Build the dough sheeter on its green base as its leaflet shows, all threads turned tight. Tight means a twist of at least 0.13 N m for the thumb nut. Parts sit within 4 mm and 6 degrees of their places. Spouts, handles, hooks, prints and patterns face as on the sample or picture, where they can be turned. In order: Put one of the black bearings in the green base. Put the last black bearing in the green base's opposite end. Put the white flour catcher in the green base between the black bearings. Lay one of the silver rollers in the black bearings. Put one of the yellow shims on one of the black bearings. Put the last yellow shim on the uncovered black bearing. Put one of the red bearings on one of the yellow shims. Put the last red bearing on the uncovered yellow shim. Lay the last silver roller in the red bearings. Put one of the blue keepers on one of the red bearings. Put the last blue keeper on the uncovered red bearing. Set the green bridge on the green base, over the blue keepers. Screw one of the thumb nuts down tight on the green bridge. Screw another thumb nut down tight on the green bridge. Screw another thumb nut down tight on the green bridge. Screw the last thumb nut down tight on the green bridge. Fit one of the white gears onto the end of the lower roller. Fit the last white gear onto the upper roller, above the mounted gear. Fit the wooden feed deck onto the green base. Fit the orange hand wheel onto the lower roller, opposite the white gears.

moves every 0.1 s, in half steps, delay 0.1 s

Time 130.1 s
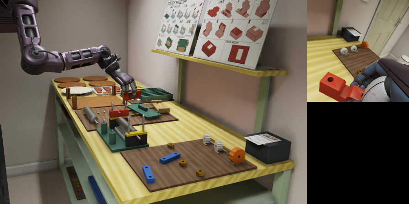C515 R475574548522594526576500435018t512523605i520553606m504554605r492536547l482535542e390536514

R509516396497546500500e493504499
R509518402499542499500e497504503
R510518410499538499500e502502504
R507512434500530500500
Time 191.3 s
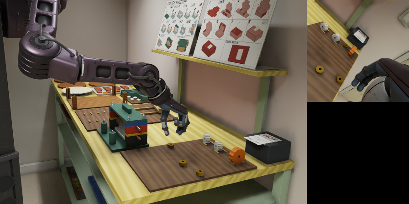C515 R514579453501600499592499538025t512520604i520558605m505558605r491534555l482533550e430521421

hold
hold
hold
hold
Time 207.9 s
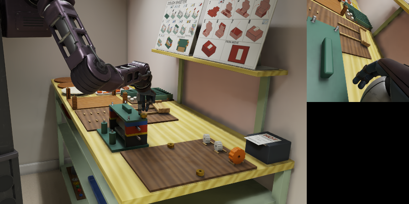C515 R490587533500600500527500596036t517514605i520564605m505563605r492534556l482533550e454537451

R540500482t497502500
R520498465t499497500
R493498459t500496500
R474500469
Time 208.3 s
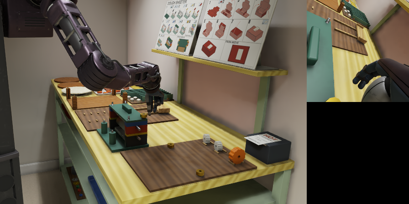C515 R497587528500600500527500596033t512518604i520564605m505563605r492534556l482533550e458535450

R462500488t500498500e476502479
R462500504e477510493
R464500519t505499501
R475500526t507503501
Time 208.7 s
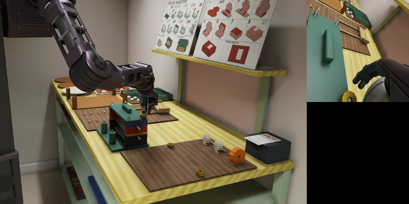C515 R491587525500600500527500596041t507510604i520564605m505563605r492534556l482533550e454534445

R485500526t508507500
R490500523t505510500
R487500518t502510499
R484500500t499505500
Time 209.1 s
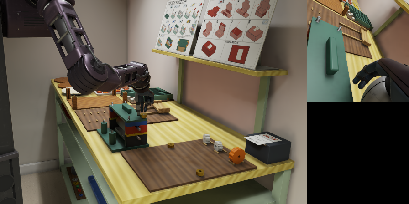C515 R487587530500600500527500596036t516514605i520564605m505563605r492534556l482533550e453537448

R487500472t497500500
R503502460t497498500
R523508465t498498500
R528510480
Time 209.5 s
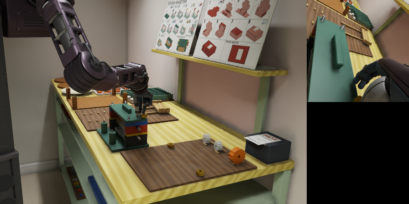C515 R486587524500600500527500596035t513516604i520564605m505563605r492534556l482533550e451535444

R517506493
hold
hold
hold
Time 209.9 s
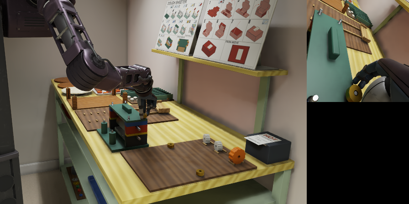C515 R490588522500600500527500596035t513516604i520564605m505563605r492534556l482533550e453533443

hold
Rt500505500i500495500m500496500
hold
Rt500505500i500495500m500496500
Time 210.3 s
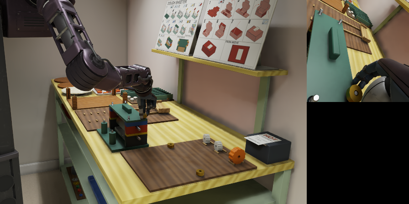C515 R490588522500600500527500596031t513518605i520561605m505561605r492534556l482533550e453533443

R497500503500502500500t500504500i500495500m500496500
R497500503500514500500t500501500i500495500m500496500
R499500501500528500500t500499500i500495500m500496500
R499500501500532500500i500499500m500496501
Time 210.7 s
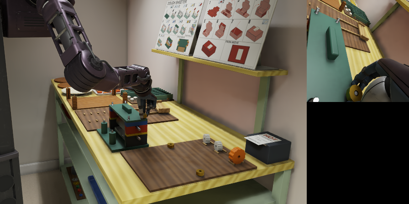C515 R490588522500600500534500594024t513520605i520556606m505557605r492534556l482533550e452534443

R499500501499532499500t500506499i500497499m500499499
R499500501499534499500t501516496i499492497m500494497r500500498l500501499
R497500500500536500500t502525492i498488496m500490495l500500498
R500500500500538500500t502519494i498491497m500491496r500500497l501500498
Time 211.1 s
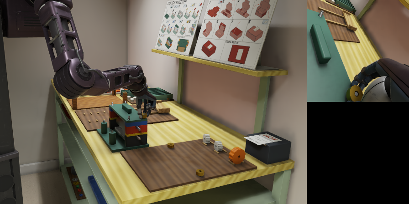C515 R490589523500600500556500583021t512522604i520554605m505556605r492534555l482533549e444540446

R500500500500538500500m499491497l501500498
R499498501499540499500i499490497r500500498l501500498
R499500501499544499500i499490497r500500498l500500498
R499500501500546500500
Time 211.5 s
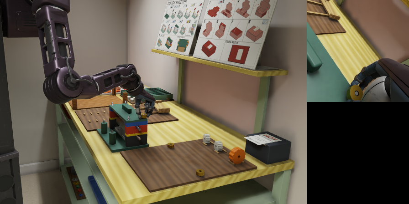C515 R489589522500600500577500563020t513523604i520554605m505556605r492534552l483533547e434546452

R499498501500544500500t502517495r500500498l500500498
R499498501499540499500
R499500501499536499500t503518494i498489497m500490496r500500498l500501498
R500500500500530500500t504521493i497488496m500489496r500501498e482510532
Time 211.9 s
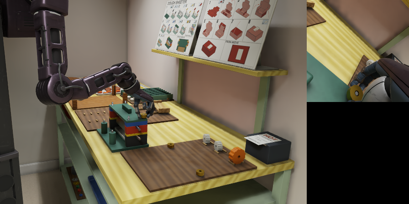C515 R489589523500600500593500537019t511523604i521554605m505556605r492533550l482533545e424552462

R500498500500528500500t506523492i497487496m500488495e498504517
R500500500499526499500t506525491i497487495m500487495l500501499e507502507
R500500500499522499500t507525491r499501499e513500503
R499498499500520500500
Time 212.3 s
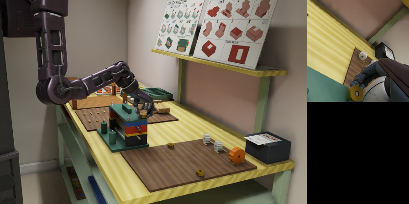C515 R490589523500600500598499518019t510523604i521553605m505555605r492534548l482534543e423553466

R499498499500518500500
R499500499500516500500
R499500499499512501500
Rt509526490r500501499
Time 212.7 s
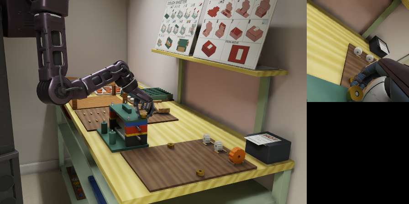C515 R490589523500600500600500505019t510523604i521553605m505555605r491535548l482535543e422554469

R499500499500502500500
hold
hold
Rt504513496i498493498m500494498
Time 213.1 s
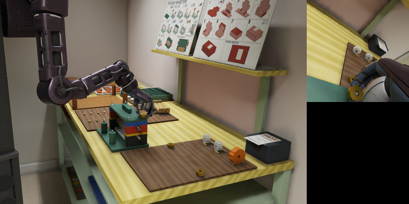C515 R490589523500600500600500504019t511523604i521554605m505555605r491536547l482535543e422554470

Rt499500500i500499500m500499500
Rt500498500i500502500m500502500
Rt500496500i500504500m500504500
Rt501490500i500511500m500510500r500500501l500500501
Rt502490500i500512500r500497503l501498502
Rt502494500i499508500r500498505l500499504
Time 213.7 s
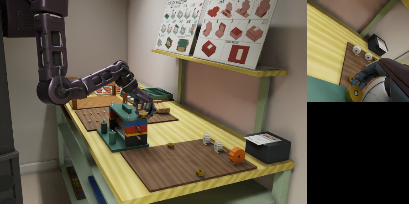C515 R490589522500600500600500503030t510518604i521559605m506561605r491536547l482535543e422554470

R499498504r500499503l500499503
Rt501501500i499500500r500500502
Rr500500502l500500501
R499492501i500499500l500500501
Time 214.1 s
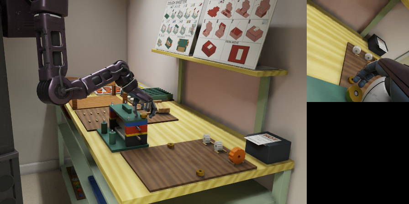C515 R490588522500600500600500504042t512512604i520567605m506567605r492534551l482533547e422554470

R499478501r500500502l500500501e495502512
R503462503500496500500r500500502l500500501e476506540
R510450501500488500500l501500501e459508571
R518458497499478499500r500500502l501500501e474506560
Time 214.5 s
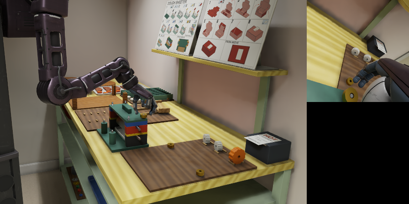C515 R490584522500600501600500505041t513513604i520566605m506567605r492533554l482533548e420555474

R525480496499470499500l500500501e516502503
R532500494499464499500l500500501e551494449
R536514492500462500500l500500501e566486425
R535524494500462500500e562482430
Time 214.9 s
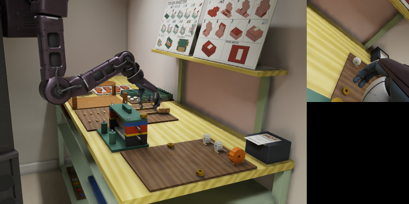C515 R495579522500600500597500525041t513513604i520566605m506567605r492533556l482533549e421555476

R531532495500464500500e552482444
R528538498500464500500
R530542497500464500500
R534544495500464500500
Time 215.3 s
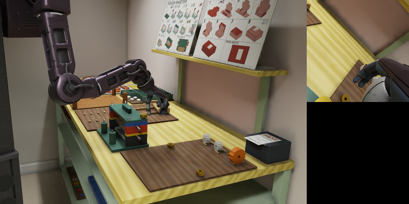C515 R502586520500600500587500550041t513513604i520566605m506567605r492533556l482533550e433551464

R534546495501462501500
R534548495503462500500
R532550494501464499500
R531552495500464500500
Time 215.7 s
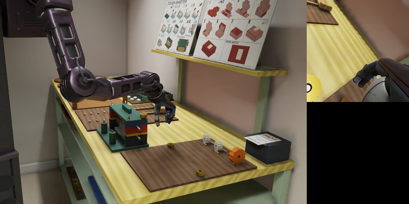C515 R510596519500600500569500572041t513513604i520566605m506567605r492533556l482533550e444546459

R530556497500466500500
R525554496500472500500
R514544496501484499500
R504528498501492499500
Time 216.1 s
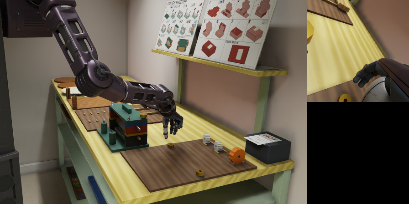C515 R516607518500600500550500586041t513513604i520566605m506567605r492533556l482533550e455542461

R499510501
hold
hold
hold
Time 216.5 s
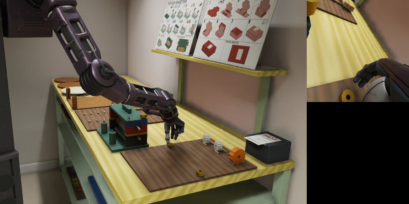C515 R517611517500600501547499588041t513513604i520566605m506567605r492533556l482533550e456542463

R499504501499506501500
R499508501499514501500
R497514503499520499500
R496520502499522499500
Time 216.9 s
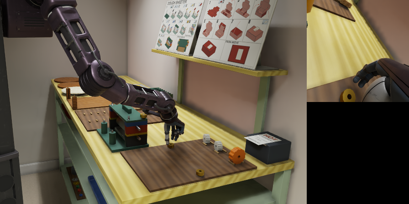C515 R517612517500600500553500585041t513513604i520566605m506567605r492533556l482533550e456542464

R496522502500516500500
R497520500500508500500
R499514501
hold
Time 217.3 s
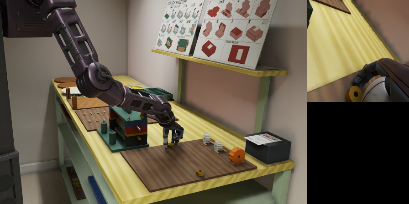C515 R517617517500600500561500579041t513513604i520566605m506567605r492533556l482533550e453545466

hold
hold
Rt500505500i500495500m500495500
hold
Ri500495500m500495500
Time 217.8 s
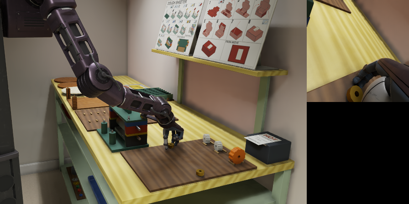C515 R517617518500600500561500579037t513515604i520564605m506564605r492533556l482533550e453545467

Rt500504500i500495500m500495500
Rt500504500i500495500m500495500
Rt500504500i500495500m500495500
Rt500504500i500495500m500495500
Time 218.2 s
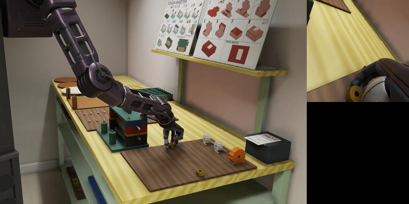C515 R517617518500600500561500579025t513520604i520557605m506558605r492533556l482533550e453545467

Rt500504500i500495500m500494500
Rt500499500i500495500m500500499
Rt500504499i499499500m500498499
Rt501510498i499498499m499496498r500500498l500500499
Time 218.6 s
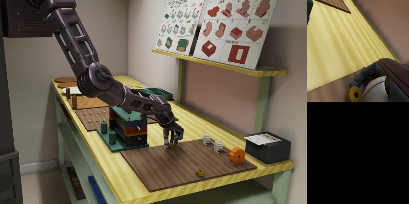C515 R517617518500600500561500579023t513519605i520553606m506556606r492533556l482533550e453545467

Rt501514496i499496498m499494498l501500498
R499490501t501511497i499496498m500495498r500500497
R499474501i499495499m500494498l501500498
R492452501t500510498r500500498l500500498
